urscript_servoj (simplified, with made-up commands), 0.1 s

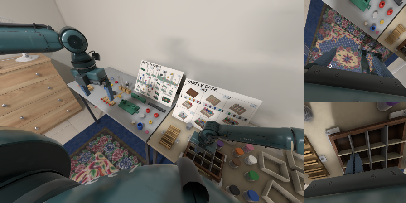R joints 79 34 -118 99 -107 58 -88, 404 -155 817, 0 0 -100, -34 -94 0, 2. L joints -26 114 32 117 111 -83 38, 373 338 1128, 0 0 -100, 0 -100 0, 110. Torso joints 472. Base. Head 16 43. Camera 109 23 1406, 71 20 -68, 28 -96 0
right: servoj([1.3787, 0.5981, -2.0631, 1.7339, -1.8603, 1.0202, -1.5387])
right: rq_move(251)
left: servoj([-0.4519, 1.9976, 0.5540, 2.0451, 1.9399, -1.4530, 0.6622])
left: rq_move(0)
set_torso([0.472])
set_base([0.000, 0.000, 0.0000])
set_head([0.2805, 0.7457])

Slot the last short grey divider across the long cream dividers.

right: servoj([1.3783, 0.5958, -2.0628, 1.7344, -1.8612, 1.0210, -1.5359])
right: rq_move(158)
